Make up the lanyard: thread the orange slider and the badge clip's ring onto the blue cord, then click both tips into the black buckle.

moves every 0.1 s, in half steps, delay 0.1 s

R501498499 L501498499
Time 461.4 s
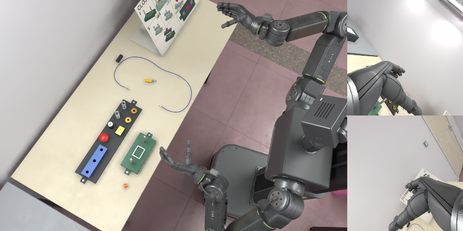C569 R558707427401515492493509599081t513490603i518589604m503590605r489590602l476588586e672714430 L519747317472498596596497528081t513510603i518411604m503411605r489410602l476412586e569804233

R501494499 L501494499
R501484499e500484500 L501484499e500486500
R504468498e499468501 L501468499e501470499
R504450498e500452500 L503452497e500452500
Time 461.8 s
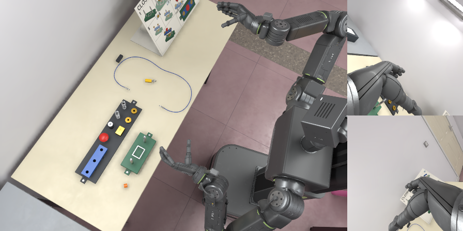C569 R558705427401515492493509599081t513490603i518589604m503590605r489590602l476588586e672711430 L519745317472498596596497528081t513510603i518411604m503411605r489410602l476412586e568802233

R504438498e500444497 L504438498e493444502
R501436499e498442496 L503436500e492442503
R501440499e499444499 L501440499e495444503
R501446499e499446501 L501446499e500448500
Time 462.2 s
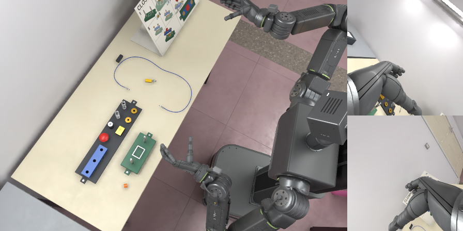C569 R558695427401515492493509599081t513490603i518589604m503590605r489590602l476588586e672704429 L519736317472498596596497528081t513510603i518411604m503411605r489410602l476412586e568794234

R501446499e500446500 L501446499e500448500
R503448497e500448500 L501448499e500448500
R503448497e500448500 L501448499e500450500
R503448497e499450501 L501448499e501450501
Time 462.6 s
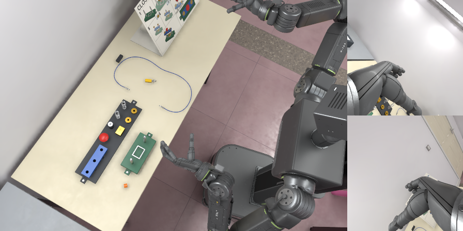C569 R558686427401515492493509599081t513490603i518589604m503590605r489590602l476588586e672695429 L519727317472498596596497528081t513510603i518411604m503411605r489410602l476412586e567785234

R503448500e499448501 L504448498e503450500
R503454500e499450504 L504454498e507452498
R503468500e499462504 L503468500e510464495
L501484499
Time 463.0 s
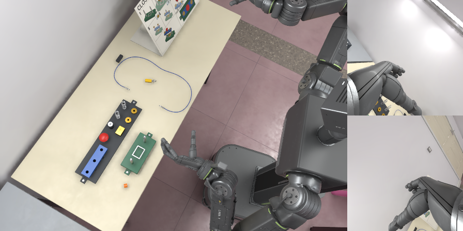C569 R558678427401515492493509599081t513490603i518589604m503590605r489590602l476588586e672685430 L519718317472498596596497528081t513510603i518411604m503411605r489410602l476412586e568775233

hold
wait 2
R503496497
hold
hold
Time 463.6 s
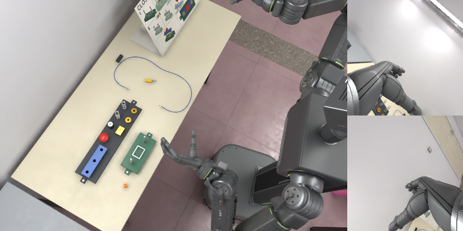C569 R558677427401515492494509599081t513490603i518589604m503590605r489590602l476588586e672684430 L519717317472498596596497528081t513510603i518411604m503411605r489410602l476412586e569774233

R501500499497500500500
R503506500492498500500
R504516501482496500500e506508502
R507530501467494500500e512514505
R508540500453490501500e516518506
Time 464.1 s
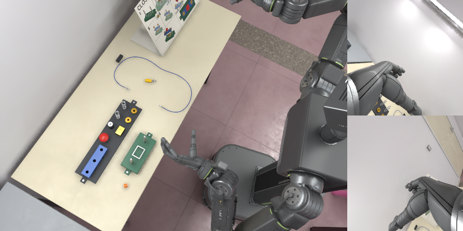C569 R558679427402515490492516598081t513490603i518589604m503590605r489590602l476588586e673685430 L519718317472498596596497528081t513510603i518411604m503411605r489410602l476412586e569774233

R508548494438488501500e518526510
R509554490424484502500e518534513
R509554481410484505500e519540514
R508550473396482509500e519548517
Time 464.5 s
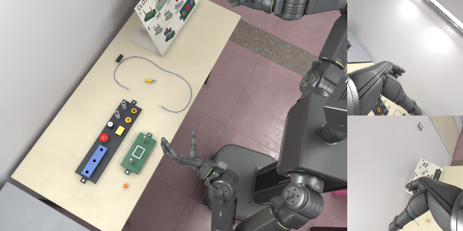C569 R559686427402509480486546588081t513490603i518589604m503590605r489590602l476588586e675689432 L519717317472498596596497528081t513510603i518411604m503411605r489410602l476412586e569774233

R508540464382482512500e518552519
R505528459368480516500e514558520
R503512457356482517500e508564524
R501496463347484519500e500568524
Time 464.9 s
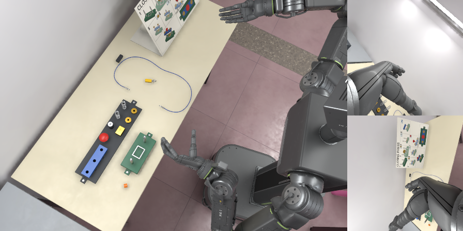C569 R560693420406480472472592528081t513490603i518589604m503590605r489590602l476588586e679700436 L519717317472498596596497528081t513510603i518411604m503411605r489410602l476412586e569774233

R496482472338486516500e492572527
R489476488331488513500e483572528
R483476504326490506500e473570527
R473488519324494499500e466566526
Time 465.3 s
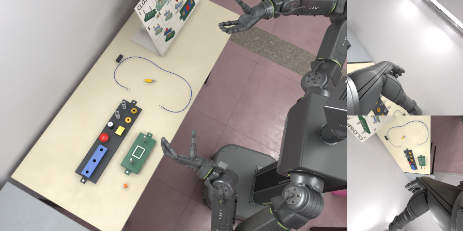C569 R559690417411455498465571439081t513490603i518589604m503590605r489590602l476588586e677712440 L519717317472498596596497528081t513510603i518411604m503411605r489410602l476412586e569774233

R462506528324496487500
R451530528326498476500
R443556522331498464500
R438582506339500453500
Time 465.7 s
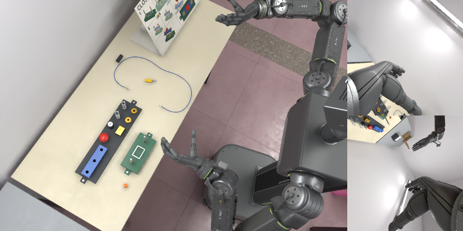C569 R553691423408476531469496405081t513490603i518589604m503590605r489590602l476588586e672720443 L519717317472498596596497528081t513510603i518411604m503411605r489410602l476412586e569774233

R440604486349500441500e437532516
R446622465363498429500e437520514 Le503498497
R458630441377498422500e437508511 Le500498497
R474632421386498414500e438500506
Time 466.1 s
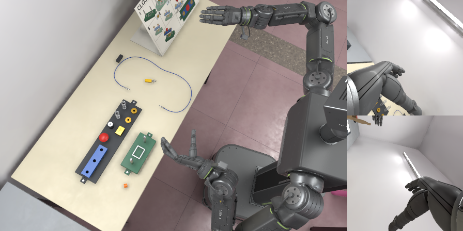C569 R542712421412541523453430446081t513490603i518589604m503590605r489590602l476588586e659725446 L519717317472498596596497528081t513510603i518411604m503411605r489410602l476412586e569774233

R490632406398496410500e438490506 Le497500500
R509618403416496411500e445486502
R526602405431496415500e449482500
R539586411441496418500e456478498
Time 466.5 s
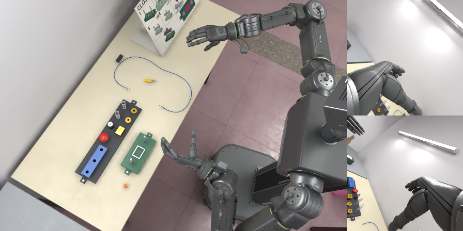C569 R540733407441580488422439482081t513490603i518589604m503590605r489590602l476588586e651724447 L519717317472498596596497528081t513510603i518411604m503411605r489410602l476412586e569774233

R546570421452496425500e462478498
R547554432462498434500e467480498
R545540444471498445500e473482497
R539528457479498454500e476486497
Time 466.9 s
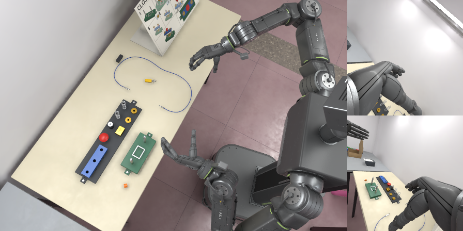C569 R549748391484590458402480495081t513490603i518589604m503590605r489590602l476588586e644720447 L519717317472498596596497528081t513510603i518411604m503411605r489410602l476412586e569774233

R531520468484498467500e481490497
R521512479490498478500
hold
hold
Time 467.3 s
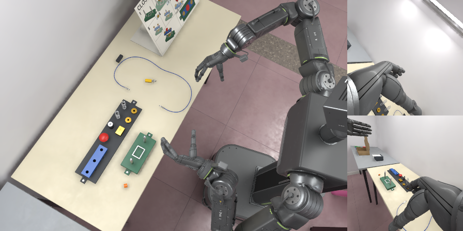C569 R555751386502587450400499495081t513490603i518589604m503590605r489590602l476588586e642719447 L519717317472498596596497528081t513510603i518411604m503411605r489410602l476412586e569774233

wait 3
R501498499
hold
R503496497
hold
hold
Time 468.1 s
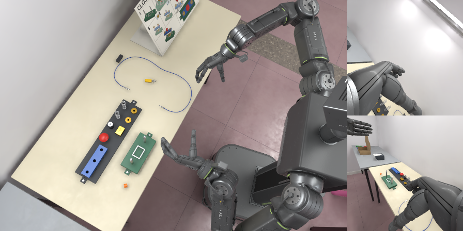C569 R555751385503587450400500494081t513490603i518589604m503590605r489590602l476588586e642719447 L519717317472498596596497528081t513510603i518411604m503411605r489410602l476412586e569774233

hold
hold
Ri499500500m500496500r500499500
Ri498500500m500476497r500485501l500495502
Ri496500500m501455480r500459492l502472506
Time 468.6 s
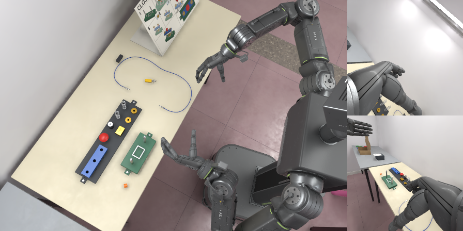C569 R555751385503587450400500494081t513490603i517589604m503582605r489586603l476587586e642719447 L519717317472498596596497528081t513510603i518411604m503411605r489410602l476412586e569774233

Ri496500500m501455466r502447467l506450491
Rm501473462r502462458l506452467
Rm500491476r502485466l502474462
Rm501498490l501495475
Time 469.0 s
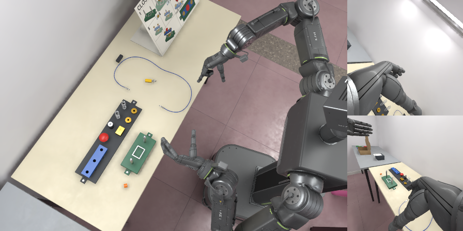C569 R555751385503587450400500494061t513490603i513588604m505537568r491534567l481532568e642719447 L519717317472498596596497528081t513510603i518411604m503411605r489410602l476412586e569774233

Rm501500497r501499494l501501492
Rr500501496l501500496
Rm500500499r500501497l500500497 B506499492
Rr500500499l500500498 B516496477
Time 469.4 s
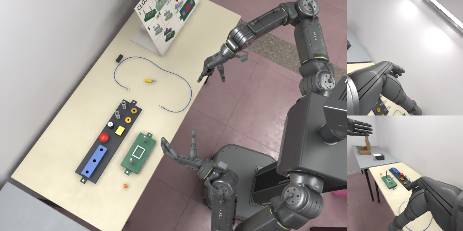C569 R555751385503587450400500495060t513489603i513588604m505537563r492533557l482532551e642719447 L519717317472498596596497528081t513510603i518411604m503411605r489410602l476412586e569774233

Rr500500499l500501499 B528493460
B538491447
B545489438
R499502504 B548488434
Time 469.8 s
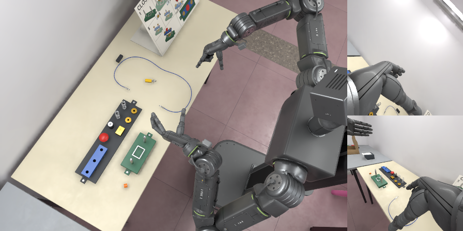C569 R553751408495587450401500510060t513489603i513588604m505537562r492534555l482533550e649719455 L507718346487498599599497513081t513510603i518411604m503411605r489410602l476412586e543774255

B546489436
B541490442
B532492454
B521495469
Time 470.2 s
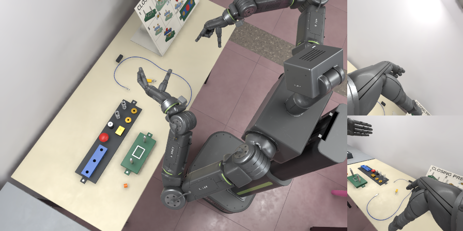C569 R555751434486586452404500527060t513489603i513588604m505537562r492534555l482533550e658719463 L499718381504498600600496495081t513510603i518411604m503411605r489410602l476412586e519774284

B509498486
hold
hold
hold
